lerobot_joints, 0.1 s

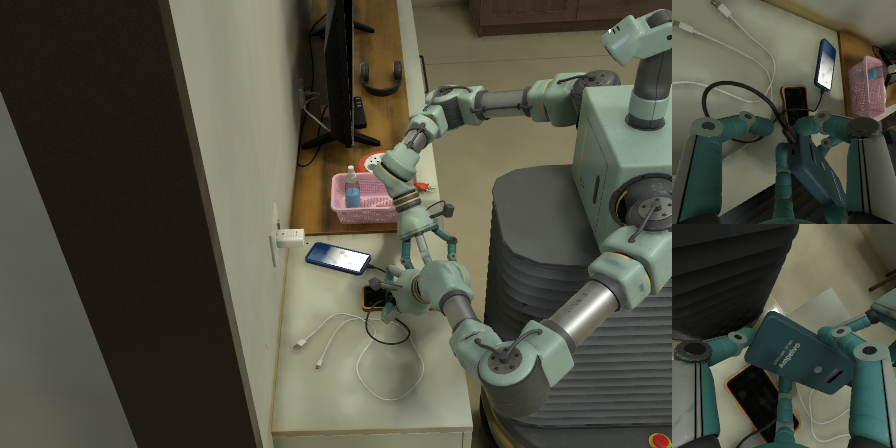R joints 68 34 -81 103 131 -79 51, 396 -15 131, -34 59 -73, 86 51 1, 75, tips 0 -44 145, 42 27 147, -37 23 147. L joints 72 43 -94 120 -146 52 15, 489 50 117, 39 -56 -73, 34 -65 68, 27, tips 0 22 132, 19 -11 132, -19 -11 133. Torso joints 50. Base. Camera 507 1217 1280, 6 -77 -63, -100 -2 -7
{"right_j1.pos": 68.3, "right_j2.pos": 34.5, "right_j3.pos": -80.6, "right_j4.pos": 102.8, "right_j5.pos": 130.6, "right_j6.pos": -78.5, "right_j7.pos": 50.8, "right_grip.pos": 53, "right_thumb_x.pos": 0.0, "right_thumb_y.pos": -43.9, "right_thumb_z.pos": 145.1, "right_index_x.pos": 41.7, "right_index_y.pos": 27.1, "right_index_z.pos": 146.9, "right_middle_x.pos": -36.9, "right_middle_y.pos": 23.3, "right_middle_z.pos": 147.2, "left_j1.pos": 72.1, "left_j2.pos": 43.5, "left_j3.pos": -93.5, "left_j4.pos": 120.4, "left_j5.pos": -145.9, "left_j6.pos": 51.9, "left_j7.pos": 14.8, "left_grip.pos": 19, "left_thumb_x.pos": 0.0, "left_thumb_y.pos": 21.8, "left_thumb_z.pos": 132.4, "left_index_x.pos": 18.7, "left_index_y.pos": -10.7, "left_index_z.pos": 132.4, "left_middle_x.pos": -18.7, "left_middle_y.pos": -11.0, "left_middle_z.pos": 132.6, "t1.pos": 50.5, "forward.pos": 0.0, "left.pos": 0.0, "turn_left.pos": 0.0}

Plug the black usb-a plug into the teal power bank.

{"right_j1.pos": 68.3, "right_j2.pos": 34.6, "right_j3.pos": -80.6, "right_j4.pos": 103.0, "right_j5.pos": 130.5, "right_j6.pos": -78.5, "right_j7.pos": 50.7, "right_grip.pos": 43, "right_thumb_x.pos": 0.0, "right_thumb_y.pos": -30.6, "right_thumb_z.pos": 142.4, "right_index_x.pos": 26.8, "right_index_y.pos": 19.2, "right_index_z.pos": 144.9, "right_middle_x.pos": -19.5, "right_middle_y.pos": 14.9, "right_middle_z.pos": 143.0, "left_j1.pos": 72.6, "left_j2.pos": 44.3, "left_j3.pos": -93.5, "left_j4.pos": 121.1, "left_j5.pos": -145.2, "left_j6.pos": 52.0, "left_j7.pos": 14.5, "left_grip.pos": 18, "left_thumb_x.pos": 0.0, "left_thumb_y.pos": 20.1, "left_thumb_z.pos": 131.9, "left_index_x.pos": 17.6, "left_index_y.pos": -10.2, "left_index_z.pos": 131.8, "left_middle_x.pos": -17.6, "left_middle_y.pos": -10.5, "left_middle_z.pos": 131.8, "t1.pos": 50.5, "forward.pos": -0.1, "left.pos": 0.0, "turn_left.pos": 0.0}
